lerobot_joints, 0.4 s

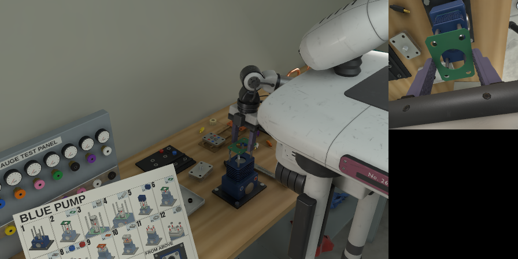R joints 92 94 -66 138 -63 96 -40, 513 -83 1018, 0 14 -99, -100 -1 0, 57. Torso joints 626. Base. Camera -176 713 1751, 64 -55 -54, -67 -74 -3
{"j1.pos": 91.6, "j2.pos": 94.4, "j3.pos": -65.7, "j4.pos": 137.9, "j5.pos": -63.4, "j6.pos": 96.4, "j7.pos": -40.3, "grip.pos": 52, "t1.pos": 625.6, "forward.pos": 0.0, "left.pos": 0.0, "turn_left.pos": 0.0}

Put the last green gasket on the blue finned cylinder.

{"j1.pos": 91.1, "j2.pos": 93.9, "j3.pos": -67.0, "j4.pos": 138.7, "j5.pos": -64.6, "j6.pos": 95.6, "j7.pos": -39.8, "grip.pos": 48, "t1.pos": 625.6, "forward.pos": 0.0, "left.pos": 0.0, "turn_left.pos": 0.0}
